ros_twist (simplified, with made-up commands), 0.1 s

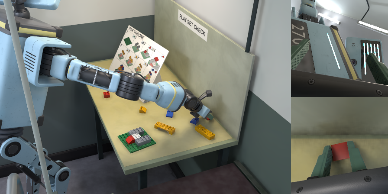R 609 -676 18, 68 -16 -71, -23 -97 -1, 31. L 233 109 240, -4 -82 57, 63 42 65, 110. Base. Camera -590 -1353 987, 62 57 -54, 67 -74 0

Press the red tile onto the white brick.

right_twist: {linear: {x: 0.000, y: 0.002, z: 0.009}, angular: {x: 0.00, y: 0.00, z: 0.00}}
right_gripper: {position: 0.000}
left_twist: {linear: {x: 0.000, y: 0.000, z: 0.000}, angular: {x: 0.00, y: 0.00, z: 0.00}}
left_gripper: {position: 0.110}
cmd_vel: {linear: {x: 0.000, y: 0.000}, angular: {z: 0.00}}
